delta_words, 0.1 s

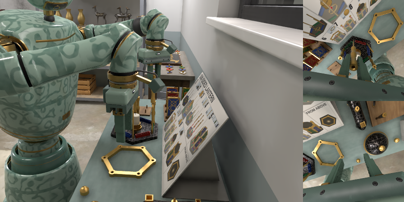R -59 294 516, 1 100 0, -18 0 -98, 52. L 15 269 859, 0 100 1, -87 0 -49, 17. Base. Camera 516, 1 38 93, 100 -3 0

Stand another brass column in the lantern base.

R right 0 L down 3 close 6
